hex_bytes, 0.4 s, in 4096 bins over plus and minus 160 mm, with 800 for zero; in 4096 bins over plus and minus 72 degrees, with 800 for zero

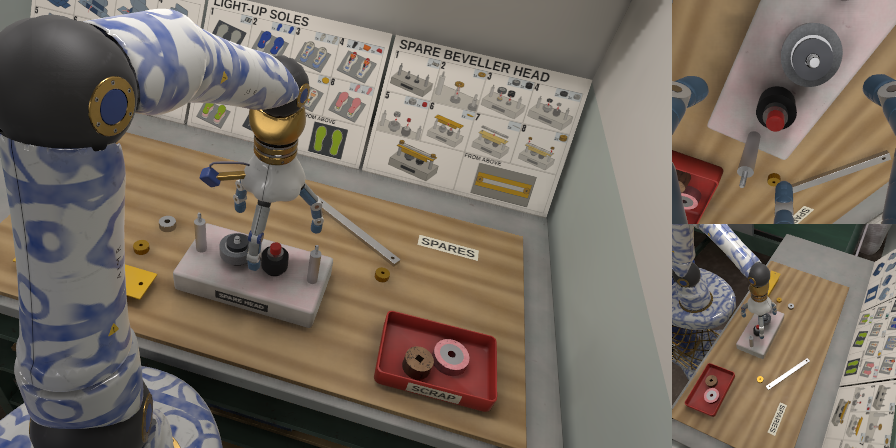R -30 580 602, 0 100 1, 24 0 97, 130, tips 0 -71 147, 64 37 147, -64 37 147. Base. Camera 721, 9 67 73, 99 -13 0

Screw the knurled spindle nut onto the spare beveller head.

9F089A7268087FE74146D8008508037627A58038867B9803800800800
